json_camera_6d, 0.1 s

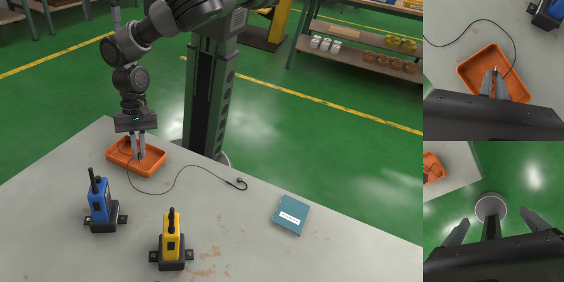R -334 -365 870, -11 76 64, -84 -42 35, 110. L -205 37 803, 3 96 29, -95 12 -30, 8. Camera 599, 11 -76 -64
{"right": {"position": [-0.334, -0.365, 0.870], "rotation": [-0.531, 0.501, -0.683, -0.840, -0.415, 0.348], "gripper": 0.110}, "left": {"position": [-0.205, 0.037, 0.803], "rotation": [0.319, 0.270, -0.909, -0.947, 0.119, -0.297], "gripper": 0.008}}

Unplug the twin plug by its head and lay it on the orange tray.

{"right": {"position": [-0.334, -0.365, 0.870], "rotation": [-0.531, 0.501, -0.683, -0.840, -0.415, 0.349], "gripper": 0.110}, "left": {"position": [-0.205, 0.036, 0.804], "rotation": [0.319, 0.272, -0.908, -0.948, 0.118, -0.297], "gripper": 0.000}}
